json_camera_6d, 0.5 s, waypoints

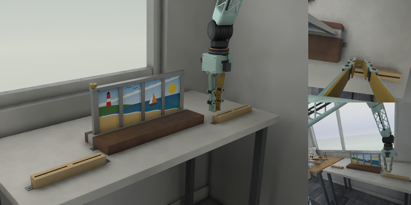R 276 14 1621, -1 95 31, 75 -20 63, 25. Base. Camera 567, 1 -95 -31
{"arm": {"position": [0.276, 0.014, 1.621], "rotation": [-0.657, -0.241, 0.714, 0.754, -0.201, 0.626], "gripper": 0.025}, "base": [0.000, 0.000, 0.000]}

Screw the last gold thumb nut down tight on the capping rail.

{"arm": {"position": [0.267, -0.180, 1.559], "rotation": [-0.769, -0.199, 0.608, 0.639, -0.230, 0.734], "gripper": 0.000}, "base": [0.000, 0.000, 0.000]}
